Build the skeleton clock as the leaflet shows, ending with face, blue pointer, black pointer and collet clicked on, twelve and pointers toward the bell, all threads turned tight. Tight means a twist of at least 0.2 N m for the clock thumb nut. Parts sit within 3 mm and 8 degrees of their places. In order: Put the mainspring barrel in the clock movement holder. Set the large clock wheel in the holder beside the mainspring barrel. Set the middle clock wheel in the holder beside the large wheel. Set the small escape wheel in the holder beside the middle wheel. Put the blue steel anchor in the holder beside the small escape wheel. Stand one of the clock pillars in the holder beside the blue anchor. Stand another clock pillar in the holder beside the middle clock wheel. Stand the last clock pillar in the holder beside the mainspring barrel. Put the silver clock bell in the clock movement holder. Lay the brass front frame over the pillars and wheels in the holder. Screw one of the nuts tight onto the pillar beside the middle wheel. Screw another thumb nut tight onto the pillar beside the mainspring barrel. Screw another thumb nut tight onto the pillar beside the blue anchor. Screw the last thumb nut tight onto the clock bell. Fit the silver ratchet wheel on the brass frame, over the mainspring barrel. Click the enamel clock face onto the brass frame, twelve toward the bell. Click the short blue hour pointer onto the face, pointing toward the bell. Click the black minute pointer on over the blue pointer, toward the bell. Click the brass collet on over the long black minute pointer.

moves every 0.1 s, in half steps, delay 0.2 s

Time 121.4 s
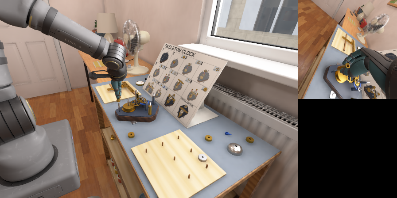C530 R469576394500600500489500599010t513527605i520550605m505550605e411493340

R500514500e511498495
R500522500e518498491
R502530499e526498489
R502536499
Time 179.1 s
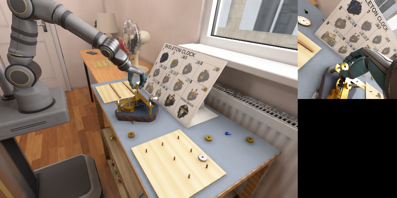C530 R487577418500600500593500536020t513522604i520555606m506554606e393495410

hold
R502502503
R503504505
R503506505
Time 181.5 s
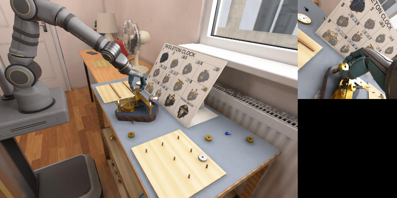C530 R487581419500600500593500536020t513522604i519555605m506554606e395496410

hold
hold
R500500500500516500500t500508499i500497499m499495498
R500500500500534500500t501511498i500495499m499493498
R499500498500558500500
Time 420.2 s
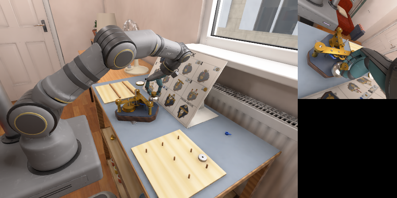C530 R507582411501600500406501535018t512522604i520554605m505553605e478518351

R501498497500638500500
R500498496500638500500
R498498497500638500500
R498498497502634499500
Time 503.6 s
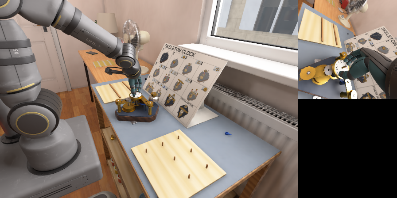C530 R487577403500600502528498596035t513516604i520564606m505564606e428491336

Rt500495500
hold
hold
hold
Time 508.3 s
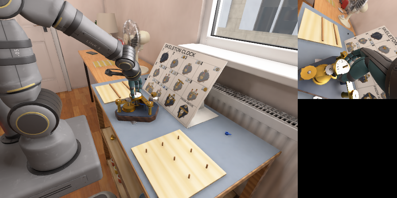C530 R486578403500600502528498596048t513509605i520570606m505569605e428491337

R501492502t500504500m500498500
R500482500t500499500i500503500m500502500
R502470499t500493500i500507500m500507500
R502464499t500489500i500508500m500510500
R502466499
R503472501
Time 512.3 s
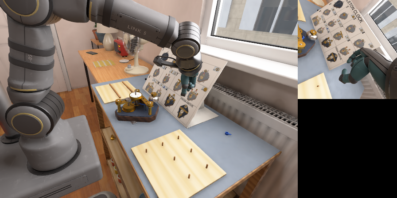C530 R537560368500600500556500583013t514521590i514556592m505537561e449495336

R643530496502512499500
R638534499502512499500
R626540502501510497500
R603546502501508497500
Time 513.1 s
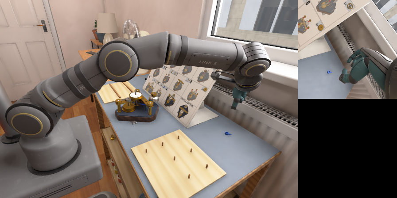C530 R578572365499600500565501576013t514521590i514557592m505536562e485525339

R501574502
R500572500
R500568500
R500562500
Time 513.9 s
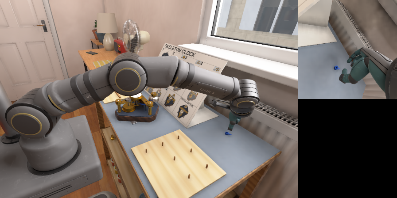C530 R580594365500600500566500575013t514521590i514557592m505536562e489532339

hold
hold
hold
R500500500
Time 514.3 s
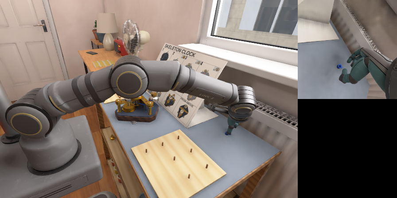C530 R580598365500600500566500575013t514521590i514557592m505536562e489533338

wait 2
R499502503500504500500
R497508507500510500500
R495518508500514500500
R495526508500514500500
R498530504
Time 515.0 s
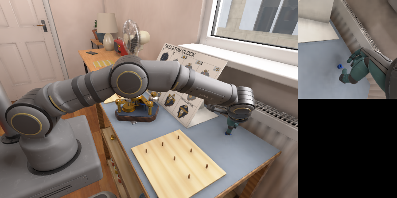C530 R580599366500600500567500574013t514521590i514557592m505536562e489533339

R498528501
R500522500
R500516500
hold
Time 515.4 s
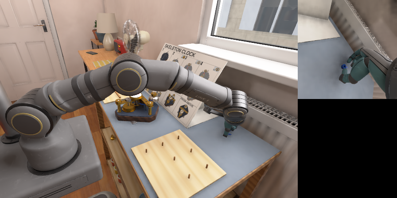C530 R580604367500600500572500570013t514521590i514557592m505536562e489532340

R500504500
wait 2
R499500498
Ri499501501
R499498498
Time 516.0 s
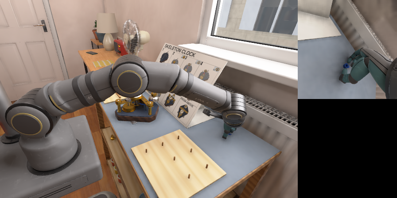C530 R580605367500600500572500570013t514521590i515557591m505536562e489533340

hold
R499500498
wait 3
Rt501504500i501495500
hold
Ri501495500
R500500500t500503500i500495500
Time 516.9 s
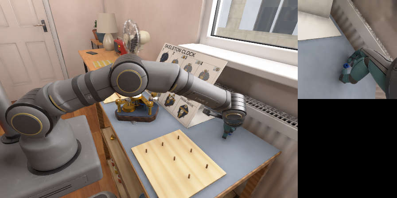C530 R580605367500600500572500570012t514522590i514557592m505536562e489532340

Ri500495500
Ri500495500
Rt500502500i501495500
Rt500499500i500499500
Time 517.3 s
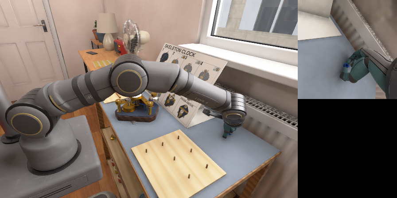C530 R580605366500600500572500570005t514526590i515551592m505536562e489532340

Rt500501499i500499499m500500499
Rm500500497
Rt500503499i500497499
Rm500500497
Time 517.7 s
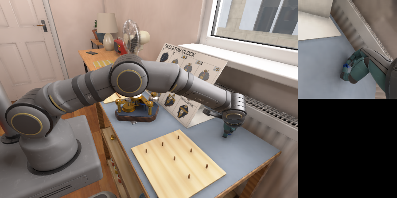C530 R580605367500600500572500570004t514526590i515548592m505536562e489532340

Rt501502500
hold
Rm500500499
Rt500503499
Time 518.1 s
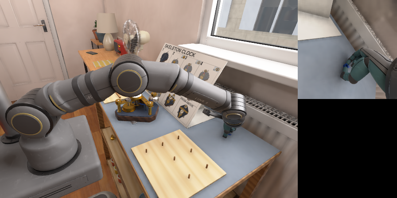C530 R580605367500600500572500570003t514526590i515548592m505537558e489532340

R500498500
R500490500
R500482500
R500476500
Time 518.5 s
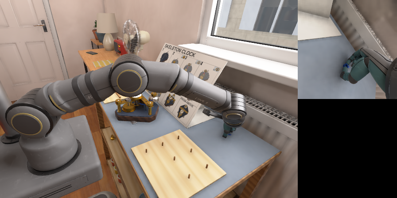C530 R580605367500600500572500570003t515526590i515548592m505537558e489532340

R500474500
R500472500
R500472500
R500472500
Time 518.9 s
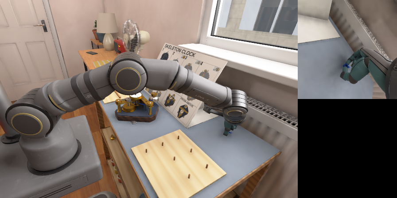C530 R580602367500600500572500570003t515527590i515548592m505537558e489531340

R500472500
R500472500
R500472500
R500472500
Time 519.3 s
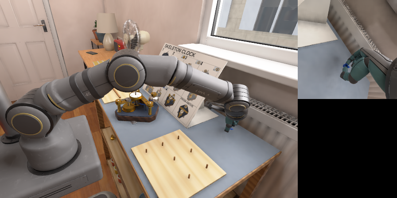C530 R580598367500600500572500570003t515527590i515548592m505537558e488529340

R499472498
R499472498
R500472500
R500472500
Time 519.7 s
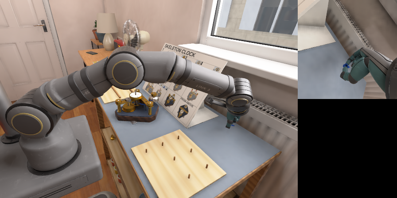C530 R580593367500600500572500570003t515527590i515548592m505537558e487528340

R500472500
R500474500
R500474500
R500472500
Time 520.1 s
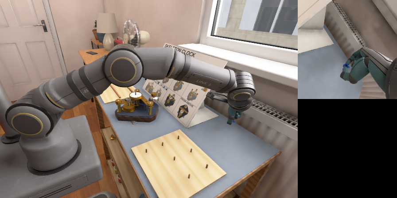C530 R579589366500600500572500570003t515527590i515548592m505537558e486526340

R500470500
R496462500
R488454500
R460448499500496500500
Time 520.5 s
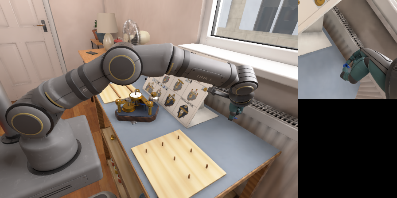C530 R579584367500600500572500570003t515527590i515548592m505537558e486525340

R428446498500490500500
R395448497500486500500
R373452501500482500500
R361458504499482503500
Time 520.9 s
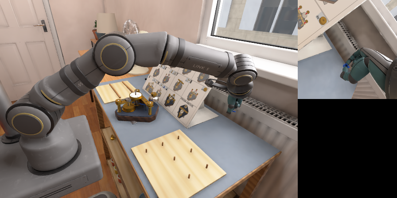C530 R574576366500600500570500571003t515527590i515548592m505537558e481517340

R358464506499480503500
R355468510499478503500
R357470516499476503500
R357472520499476503500
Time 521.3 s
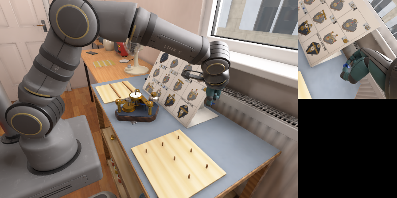C530 R553569367501600500563499577003t515527590i515548592m505537558e463501337

R359474526499474503500
R358474534499474503500
R361476541499472503500
R366478553499470503500
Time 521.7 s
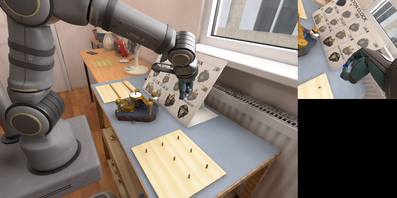C530 R530564370501600500553499585003t515527590i515548592m505537558e445493336

R370480564501466502500
R380484576501464502500
R389490590501462502500
R409500603499462503500
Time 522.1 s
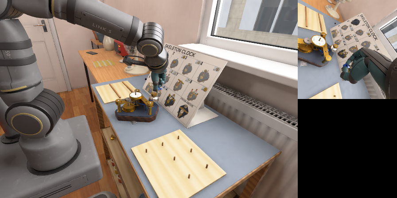C530 R507560378501600500538500593003t515527590i515548592m505537558e427491335

R426510609499464503500
R451528596501470502500
R471546574501478502500
R487556543
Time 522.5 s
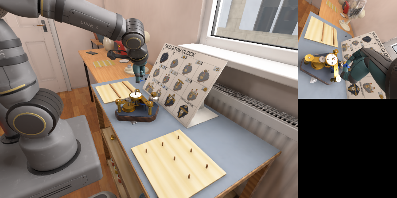C530 R491560394500600500518500598003t515527590i515548592m505537558e422491334

R494558520
R499548506
R500536500
R502524499
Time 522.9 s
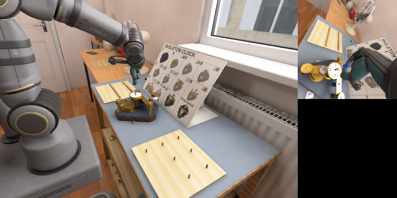C530 R487568403500600500508500600003t515527590i515548592m505537558e428491337

R502516499
R502510499
R503506501
hold
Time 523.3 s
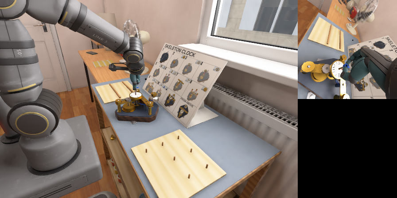C530 R487573404500600500508500600003t515527590i515548592m505537558e431491337

hold
hold
R501502502500498500500
R502504503500496500500
R504508502
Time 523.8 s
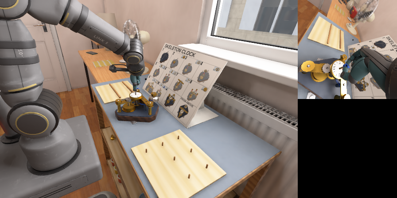C530 R487574404500600500508500600003t515527590i515548592m505537558e431491338

R504508502
R503508501
R502506499
R502506499
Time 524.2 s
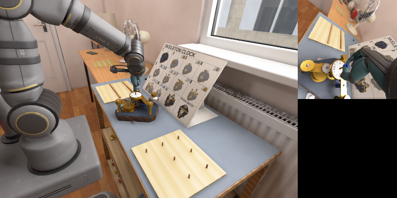C530 R487575404500600500506500600003t515527590i515548592m505537558e432491338

R502504499
R502504499
R500504500
hold
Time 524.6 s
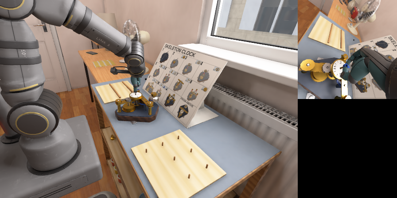C530 R487576404500600500506500600003t515527590i515548592m505537558e433491338

hold
hold
R502502499
R502506499
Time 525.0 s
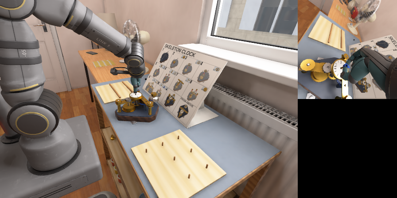C530 R487577404500600500506500600003t515527590i515548592m505537558e433491338

R502510499
R502514499
R502518499
R502520499
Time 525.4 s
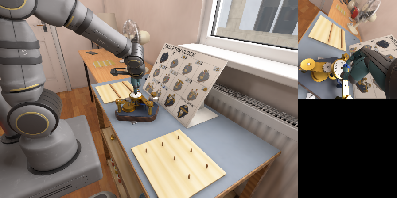C530 R487577404500600500506500600003t515527590i515548592m505537558e434491338

R502518499
hold
hold
hold
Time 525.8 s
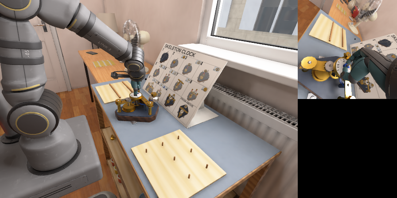C530 R487581404500600500506500600003t515527590i515548592m505537558e435492339

Rt500501500i500498499
Ri500499500
Rt500499500i500501500
Rt500499500i500502500
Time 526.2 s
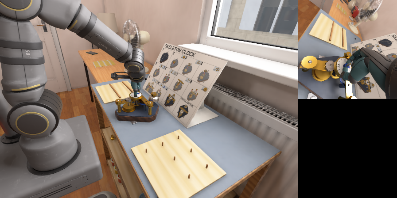C530 R487581404500600500506500600003t515527590i515548592m505537558e436492339

Rt500498500i500502500
Rt500497500i500503500
Rt500496500i500504500
Rt500498500i499505500m500500501
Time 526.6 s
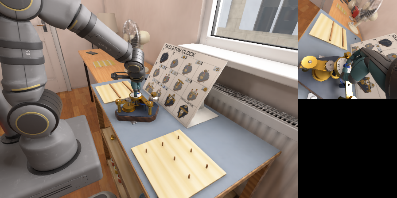C530 R487581404500600500506500600006t514525590i515550592m505537558e436492339

Rt500501500
Rt500501500
hold
hold
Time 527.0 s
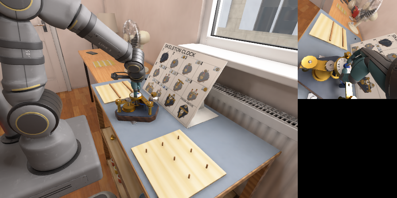C530 R487581404500600500506500600010t514523590i514555592m505537558e436492339

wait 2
R500498500
R502492499
R502488499m500500501
R502486499m500500502
R502486499m500500503
R502490499
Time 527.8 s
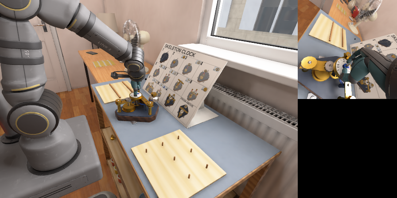C530 R487580404500600500506500600010t514523590i514555592m505537559e435492339

Rm500500502
hold
hold
R502504499
R500510500
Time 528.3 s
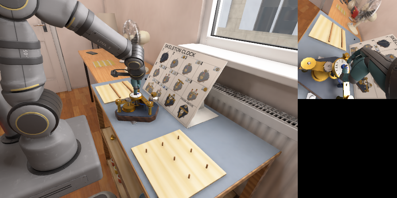C530 R487578404500600500506500600010t514523590i514555592m505536562e434492339

R500516500
R500516500
hold
hold
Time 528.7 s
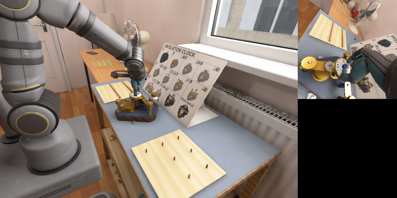C530 R487580404500600500506500600010t514523590i514555592m505536562e435492339

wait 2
Rt500505500i500495500
hold
Ri501495500
Rt500498500i501495500
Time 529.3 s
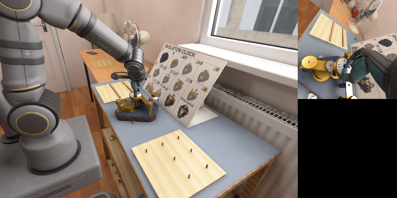C530 R487581404500600500506500600009t514524590i514554592m505536562e436492339

Rt500497500i501495500
Ri500495500
Rt500501499i500499498
Ri500499498m500500498
